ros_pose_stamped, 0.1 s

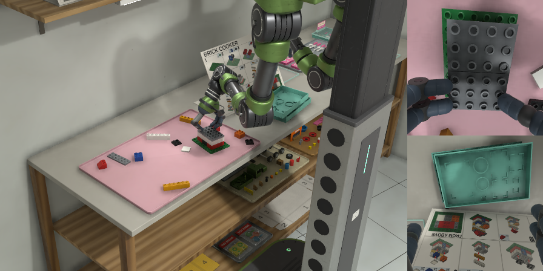R 460 -401 998, 0 0 -100, -9 100 0, 126, tips 0 -75 146, 12 74 147, -12 74 147. L 477 61 833, 2 3 -100, 21 98 3, 45, tips 0 32 126, 12 -31 128, -12 -30 128. Base. Camera -833 1528 2034, 57 -63 -53, -74 -68 1
right_pose: {position: {x: 0.4602, y: -0.4010, z: 0.9977}, orientation: {x: -0.044, y: 0.999, z: -0.001, w: 0.001}}
right_gripper: {position: 0.1261}
right_thumb: {thumb_x: 0.0000, thumb_y: -0.0749, thumb_z: 0.1456}
right_index: {index_x: 0.0115, index_y: 0.0737, index_z: 0.1467}
right_middle: {middle_x: -0.0115, middle_y: 0.0737, middle_z: 0.1467}
left_pose: {position: {x: 0.4766, y: 0.0607, z: 0.8332}, orientation: {x: 0.104, y: 0.994, z: 0.015, w: 0.008}}
left_gripper: {position: 0.0451}
left_thumb: {thumb_x: 0.0000, thumb_y: 0.0316, thumb_z: 0.1256}
left_index: {index_x: 0.0115, index_y: -0.0311, index_z: 0.1282}
left_middle: {middle_x: -0.0115, middle_y: -0.0302, middle_z: 0.1285}
base: {forward: 0.0000, left: 0.0000, turn_left: 0.000}

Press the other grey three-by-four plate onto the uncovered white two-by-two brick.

right_pose: {position: {x: 0.4623, y: -0.4007, z: 0.9975}, orientation: {x: -0.044, y: 0.999, z: -0.001, w: -0.001}}
right_index: {index_x: 0.0115, index_y: 0.0736, index_z: 0.1467}
right_middle: {middle_x: -0.0115, middle_y: 0.0736, middle_z: 0.1467}
left_pose: {position: {x: 0.4742, y: 0.0620, z: 0.8253}, orientation: {x: 0.104, y: 0.994, z: 0.011, w: 0.000}}
left_gripper: {position: 0.0301}
left_thumb: {thumb_x: 0.0000, thumb_y: 0.0266, thumb_z: 0.1256}
left_index: {index_x: 0.0115, index_y: -0.0270, index_z: 0.1282}
left_middle: {middle_x: -0.0115, middle_y: -0.0262, middle_z: 0.1284}
base: {forward: 0.0003, left: -0.0001, turn_left: 0.000}
